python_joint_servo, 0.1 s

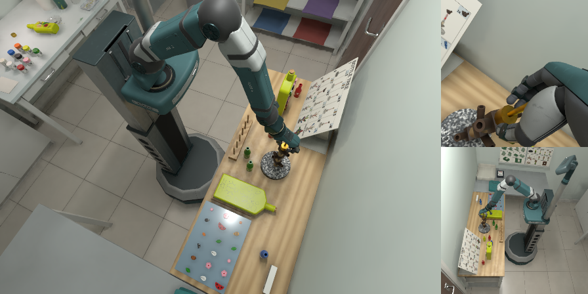R joints -1 47 114 -13 6, 587 30 261, -7 6 -100, 100 -6 -7, 31, tips 14 23 124, 21 69 125, 4 69 124. Torso joints 858. Base. Camera 550 -421 1163, -21 35 -91, 91 41 -6
arm.servo_j([-0.021, 0.814, 1.984, -0.235, 0.107])
arm.gripper.move(0.031)
arm.move_thumb(0.014, 0.023, 0.124)
arm.move_index(0.021, 0.069, 0.125)
arm.move_middle(0.004, 0.069, 0.124)
torso.move(0.858)
base.move(0.000, 0.000, 0.000)

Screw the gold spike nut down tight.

arm.servo_j([-0.054, 0.812, 1.997, -0.278, -0.332])
arm.gripper.move(0.033)
arm.move_index(0.021, 0.070, 0.125)
arm.move_middle(0.004, 0.070, 0.125)
